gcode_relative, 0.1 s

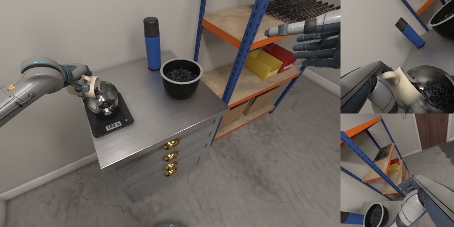R 454 -223 417, 69 54 -48, 41 -84 -36, 93, tips 15 -10 122, 21 103 119, 4 105 123, -13 105 119, -28 101 98. L 595 332 158, 25 16 -96, -97 6 -24, 69, tips 16 -3 124, 20 -90 122, 3 -86 123, -13 -86 120, -28 -85 106. Camera 127 2 571, 64 2 -77, 3 -100 0

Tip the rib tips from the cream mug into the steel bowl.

T2 G91 G1 X0.0 Y0.0 Z0.0 A0.0 B0.0 C0.0 S54.8
